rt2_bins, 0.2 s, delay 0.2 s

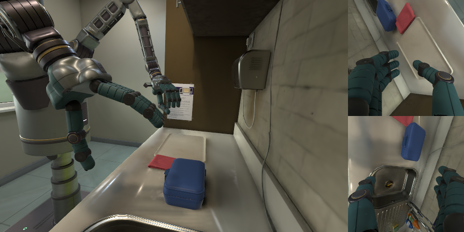R 683 -407 245, 56 14 -81, 78 22 58, 202, tips 0 -119 232, 37 117 235, 0 117 235, -37 117 235. L 676 186 239, 52 -43 -74, -56 48 -68, 45, tips 0 38 232, 37 -35 234, 0 -35 234, -37 -35 234. Camera 906 -775 409, -20 95 -22, 98 21 4

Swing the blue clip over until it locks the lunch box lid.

0 128 128 128 128 128 128 0 128 128 128 128 128 128 128 128 128 128 128 128 128 128 128 128 128 128 198 128 128 128 128 128 128 128 128 128 128 128 128
